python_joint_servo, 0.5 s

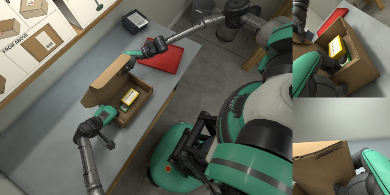R joints 72 44 -97 91 51 -7 91, 552 -18 126, -1 82 -57, 100 1 0, 4, tips 15 38 123, 23 57 125, 6 56 123, -10 42 59, -21 41 53. L joints 62 55 -84 85 125 -48 -87, 470 169 45, 10 -18 -98, -1 98 -18, 3, tips 15 -41 123, 25 -59 124, 5 -60 124, -10 -43 56, -22 -42 51. Torso joints 315. Base. Camera 227 320 814, 20 -38 -90, -83 -55 5
right.servo_j([1.261, 0.775, -1.697, 1.595, 0.896, -0.116, 1.582])
right.gripper.move(0.004)
right.move_thumb(0.015, 0.038, 0.123)
right.move_index(0.023, 0.057, 0.125)
right.move_middle(0.006, 0.056, 0.123)
right.move_ring(-0.010, 0.042, 0.059)
right.move_little(-0.021, 0.041, 0.053)
left.servo_j([1.089, 0.956, -1.464, 1.476, 2.174, -0.845, -1.521])
left.gripper.move(0.003)
left.move_thumb(0.015, -0.041, 0.123)
left.move_index(0.025, -0.059, 0.124)
left.move_middle(0.005, -0.060, 0.124)
left.move_ring(-0.010, -0.043, 0.056)
left.move_little(-0.022, -0.042, 0.051)
torso.move(0.315)
base.move(0.000, 0.000, 0.000)

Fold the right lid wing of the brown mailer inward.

right.servo_j([1.134, 0.833, -1.548, 1.664, 0.791, -0.187, 1.612])
right.gripper.move(0.012)
right.move_thumb(0.015, 0.033, 0.123)
right.move_index(0.023, 0.061, 0.125)
right.move_middle(0.006, 0.060, 0.123)
left.servo_j([1.076, 0.940, -1.469, 1.450, 2.175, -0.842, -1.534])
left.gripper.move(0.000)
left.move_thumb(0.020, -0.072, 0.107)
left.move_index(0.021, -0.044, 0.119)
left.move_middle(0.005, -0.046, 0.118)
left.move_little(-0.021, -0.042, 0.051)
